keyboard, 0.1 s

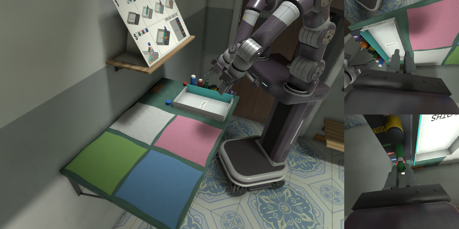R 200 578 1057, -54 79 28, -46 -1 -89, 21. L 218 488 755, -22 93 30, -80 1 -60, 15. Base. Camera 704, -1 64 77, 100 1 0

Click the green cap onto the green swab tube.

R> f1 x8
